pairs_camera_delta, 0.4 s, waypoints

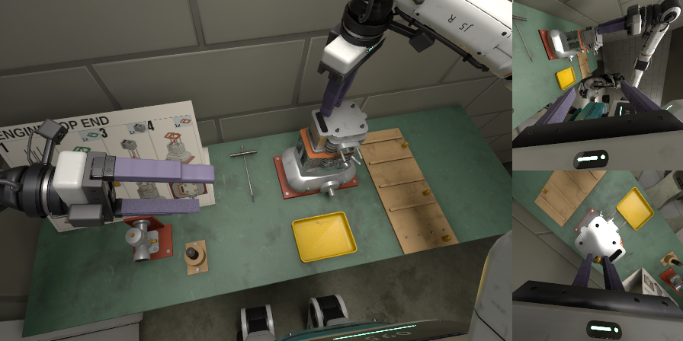R 161 -140 554, -1 45 90, -68 65 -33, 26. L -90 33 399, 93 4 37, 35 -47 -81, 110. Base. Camera 708, 1 -44 -90

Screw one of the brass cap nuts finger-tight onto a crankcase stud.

R: position x=+0 y=+0 z=+0 rotation rx=+0.0 ry=+0.0 rz=-0.1 grip=-26 | L: position x=+0 y=+0 z=+0 | base forward=+0 left=+0 turn_left=+0.0
